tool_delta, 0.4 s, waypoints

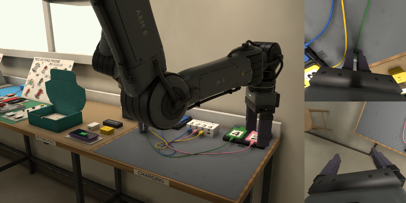R 274 312 720, 0 100 0, 4 0 100, 94. L -54 514 1257, 0 100 0, -95 0 -30, 15. Base. Camera 526, -1 29 96, 100 3 0

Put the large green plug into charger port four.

R500500500 L501498495500500501485 B500500500
